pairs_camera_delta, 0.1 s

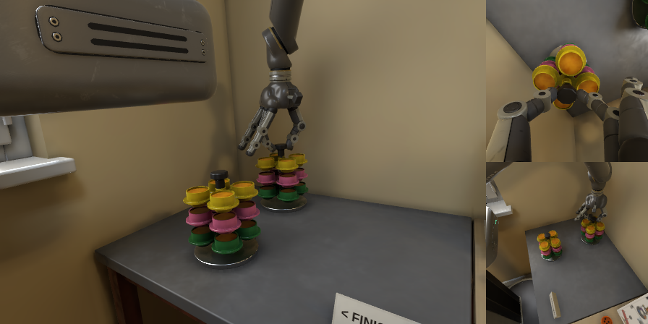R 109 -53 838, 5 95 30, -95 13 -28, 30, tips 0 -28 176, 30 104 173, 0 26 178, -30 109 170. Camera 324, -8 -97 -22

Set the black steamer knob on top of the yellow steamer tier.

position x=+0 y=+2 z=+1 rotation rx=-4.3 ry=+0.7 rz=-1.6 grip=+3 thumb thumb_x=+0 thumb_y=-2 thumb_z=+0 index index_x=+0 index_y=+2 index_z=-1 middle middle_x=+0 middle_y=+2 middle_z=+0 ring ring_x=+0 ring_y=+0 ring_z=+0
